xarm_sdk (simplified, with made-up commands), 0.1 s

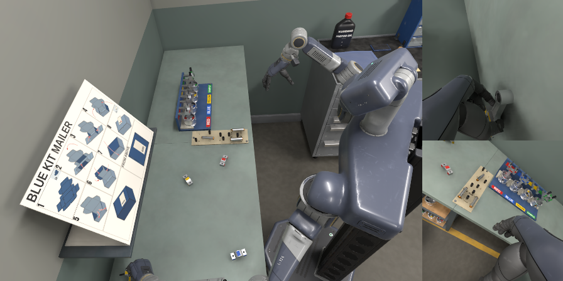R 421 -366 243, -23 -11 -97, 87 41 -26, 96, tips 15 -12 123, 21 106 124, 4 106 125, -13 107 122, -28 104 102. L 562 611 17, 49 42 -77, -66 76 0, 15, tips 15 -26 125, 15 -68 126, 6 -44 74, -10 -40 66, -22 -39 59. Base. Camera 115 623 1074, 39 -51 -77, -85 -51 -9
right.set_servo_cartesian([421.4, -365.7, 242.6, -165.0, 0.0, 115.1])
right.set_gripper_position(850)
right.move_thumb(14.9, -12.0, 123.1)
right.move_index(21.1, 105.7, 124.2)
right.move_middle(4.0, 106.3, 125.3)
right.move_ring(-12.5, 106.7, 121.6)
right.move_little(-28.2, 104.4, 102.2)
left.set_servo_cartesian([561.7, 611.4, 17.4, -179.9, 40.0, -139.0])
left.set_gripper_position(133)
left.move_thumb(15.1, -25.5, 124.8)
left.move_index(15.2, -67.6, 125.5)
left.move_middle(6.1, -43.5, 74.0)
left.move_ring(-9.9, -40.1, 65.7)
left.move_little(-21.5, -39.1, 59.4)
base.move(0.0, 0.0, 0.0)

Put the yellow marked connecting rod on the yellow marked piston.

right.set_servo_cartesian([421.5, -365.7, 242.6, -164.9, -0.1, 115.1])
left.set_servo_cartesian([561.5, 611.4, 17.8, -180.0, 40.0, -139.0])
left.set_gripper_position(119)
left.move_thumb(15.0, -29.1, 124.8)
left.move_index(15.1, -65.3, 125.6)
left.move_middle(6.3, -43.4, 73.8)
left.move_ring(-9.9, -40.1, 65.8)
left.move_little(-21.3, -39.1, 59.5)
base.move(0.1, -0.1, 0.0)
